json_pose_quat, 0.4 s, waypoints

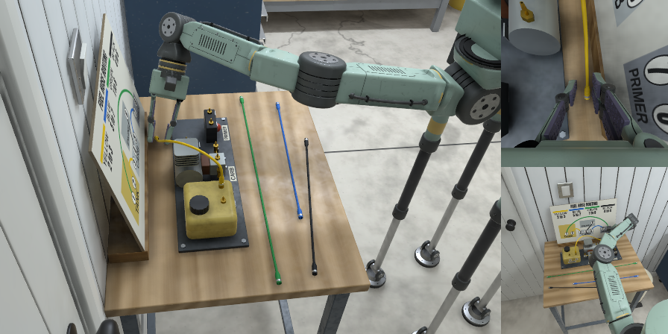R 842 -300 25, 40 43 -81, 89 -40 22, 26. Base. Camera 1091 602 845, -34 -62 -70, -90 44 5
{"arm": {"position": [0.842, -0.300, 0.025], "rotation": [0.065, -0.781, -0.544, -0.298], "gripper": 0.026}, "base": [0.000, 0.000, 0.000]}

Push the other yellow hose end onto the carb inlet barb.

{"arm": {"rotation": [0.066, -0.781, -0.547, -0.294], "gripper": 0.000}}
